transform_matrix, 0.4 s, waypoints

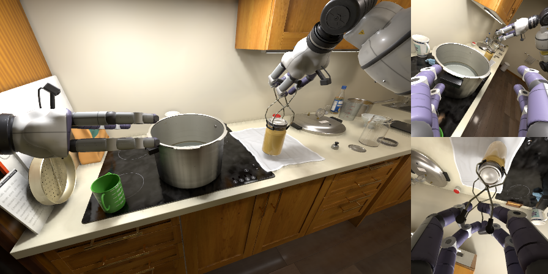R 933 -219 1279, 70 11 -71, -42 86 -29, 12, tips 30 -31 238, 29 7 229, -29 15 234, -29 -6 230. L 563 284 1212, 68 -67 -29, -56 -73 39, 202, tips 29 117 235, 29 -117 234, -29 -117 234, -29 117 234. Camera 161 13 1443, 86 12 -49, 14 -99 0
right matrix: -0.577 -0.425 0.698 0.933 -0.502 0.858 0.107 -0.219 -0.644 -0.289 -0.708 1.279; gripper: 0.012; thumb: 0.030 -0.031 0.238; index: 0.029 0.007 0.229; middle: -0.029 0.015 0.234; ring: -0.029 -0.006 0.230
left matrix: 0.479 -0.557 0.679 0.563 0.105 -0.731 -0.674 0.284 0.871 0.394 -0.291 1.212; gripper: 0.202; thumb: 0.029 0.117 0.235; index: 0.029 -0.117 0.234; middle: -0.029 -0.117 0.234; ring: -0.029 0.117 0.234

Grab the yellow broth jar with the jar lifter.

right matrix: -0.571 -0.429 0.700 0.926 -0.502 0.857 0.116 -0.212 -0.650 -0.285 -0.705 1.293; gripper: 0.000; thumb: 0.029 -0.011 0.230; index: 0.029 -0.006 0.222; middle: -0.029 0.006 0.231; ring: -0.029 -0.004 0.229
left matrix: 0.478 -0.557 0.679 0.562 0.105 -0.731 -0.674 0.285 0.872 0.394 -0.291 1.213
